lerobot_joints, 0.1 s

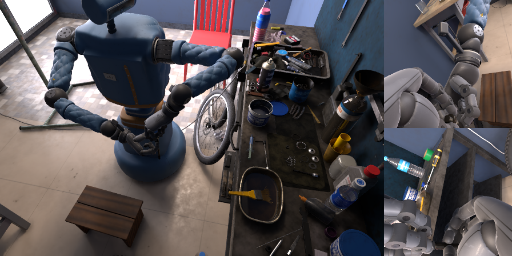R joints 83 -5 -92 71 -84 8 -93, 504 311 85, -42 90 4, 81 40 -44, 0, tips 17 36 107, 24 52 109, 6 45 63, -14 43 56. L joints 145 73 -126 113 116 -56 -24, 504 307 132, 0 0 -100, -56 83 0, 9, tips 16 -34 123, 25 -60 125, 6 -59 124, -13 -41 59. Torso joints 214. Camera 1057 563 876, -63 -13 -76, -20 98 0
{"right_j1.pos": 83.4, "right_j2.pos": -5.1, "right_j3.pos": -91.6, "right_j4.pos": 71.4, "right_j5.pos": -83.7, "right_j6.pos": 8.3, "right_j7.pos": -92.7, "right_grip.pos": 0, "right_thumb_x.pos": 16.7, "right_thumb_y.pos": 36.3, "right_thumb_z.pos": 107.5, "right_index_x.pos": 24.4, "right_index_y.pos": 52.3, "right_index_z.pos": 108.6, "right_middle_x.pos": 5.6, "right_middle_y.pos": 45.0, "right_middle_z.pos": 63.4, "right_ring_x.pos": -13.6, "right_ring_y.pos": 43.0, "right_ring_z.pos": 56.4, "left_j1.pos": 144.7, "left_j2.pos": 73.3, "left_j3.pos": -125.8, "left_j4.pos": 113.2, "left_j5.pos": 116.2, "left_j6.pos": -55.8, "left_j7.pos": -24.3, "left_grip.pos": 10, "left_thumb_x.pos": 16.1, "left_thumb_y.pos": -33.5, "left_thumb_z.pos": 123.0, "left_index_x.pos": 24.7, "left_index_y.pos": -60.4, "left_index_z.pos": 124.7, "left_middle_x.pos": 5.6, "left_middle_y.pos": -58.7, "left_middle_z.pos": 123.7, "left_ring_x.pos": -13.3, "left_ring_y.pos": -40.9, "left_ring_z.pos": 58.5, "t1.pos": 213.6}

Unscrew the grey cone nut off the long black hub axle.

{"right_j1.pos": 83.5, "right_j2.pos": -5.2, "right_j3.pos": -91.6, "right_j4.pos": 71.4, "right_j5.pos": -83.7, "right_j6.pos": 8.4, "right_j7.pos": -92.6, "right_grip.pos": 0, "right_thumb_x.pos": 22.5, "right_thumb_y.pos": 50.8, "right_thumb_z.pos": 101.9, "right_index_x.pos": 23.4, "right_index_y.pos": 33.3, "right_index_z.pos": 89.6, "right_middle_x.pos": 5.6, "right_middle_y.pos": 45.0, "right_middle_z.pos": 63.4, "right_ring_x.pos": -13.5, "right_ring_y.pos": 43.1, "right_ring_z.pos": 56.4, "left_j1.pos": 148.2, "left_j2.pos": 75.4, "left_j3.pos": -127.7, "left_j4.pos": 120.7, "left_j5.pos": 99.6, "left_j6.pos": -53.8, "left_j7.pos": 4.3, "left_grip.pos": 0, "left_thumb_x.pos": 17.1, "left_thumb_y.pos": -35.7, "left_thumb_z.pos": 122.0, "left_index_x.pos": 24.7, "left_index_y.pos": -56.4, "left_index_z.pos": 123.7, "left_middle_x.pos": 5.6, "left_middle_y.pos": -59.3, "left_middle_z.pos": 124.0, "left_ring_x.pos": -13.3, "left_ring_y.pos": -42.3, "left_ring_z.pos": 58.0, "t1.pos": 213.7}
